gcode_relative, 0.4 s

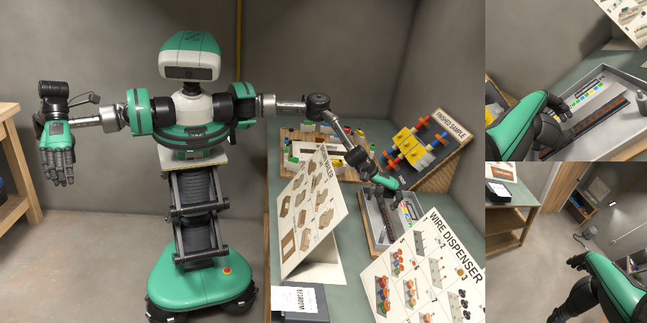R 431 -407 310, 0 0 -100, 100 0 0, 96, tips 15 -12 123, 21 106 124, 4 106 125, -13 107 122, -28 104 102. L 554 596 84, 11 15 -98, -46 -87 -18, 18, tips 15 -30 125, 23 -63 125, 6 -63 125, -10 -41 59, -22 -40 54. Base. Camera 1377 -211 826, -83 27 -49, 29 96 3

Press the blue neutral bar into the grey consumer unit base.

T2 G91 G1 X-1.0 Y-0.2 Z82.4 A0.0 B0.0 C0.0 S18.5
T2 M100 (ring) 0.1 -0.8 3.6
T2 M100 (little) -0.5 0.0 0.6
